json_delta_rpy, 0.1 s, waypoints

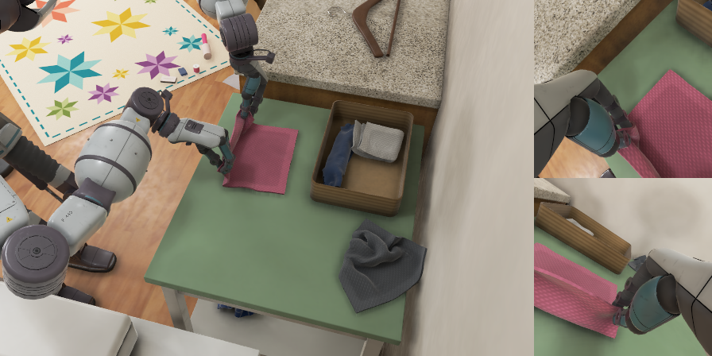R 678 6 71, 35 0 -94, 94 -4 35, 0, tips 22 45 154, 32 64 155, 6 59 153. L 686 212 72, -12 -49 -86, -19 -84 50, 0, tips 19 -48 153, 29 -68 155, 5 -67 154. Camera 1004 -855 1079, -16 63 -76, 97 23 -1

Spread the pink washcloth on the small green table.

{"right": {"position": {"x": -23.4, "y": 3.8, "z": -12.6}, "rotation": {"roll": -0.7, "pitch": -1.1, "yaw": -0.3}, "thumb": {"thumb_x": 1.4, "thumb_y": 26.1, "thumb_z": -9.7}, "index": {"index_x": -3.1, "index_y": -17.3, "index_z": -6.8}, "middle": {"middle_x": 1.2, "middle_y": -3.7, "middle_z": -1.9}}, "left": {"position": {"x": -22.3, "y": 2.3, "z": -13.2}, "rotation": {"roll": 0.9, "pitch": 0.1, "yaw": 2.8}, "thumb": {"thumb_x": 4.4, "thumb_y": -19.4, "thumb_z": -7.4}, "index": {"index_x": 0.2, "index_y": 13.3, "index_z": -5.0}, "middle": {"middle_x": 0.6, "middle_y": 5.2, "middle_z": -2.3}}}
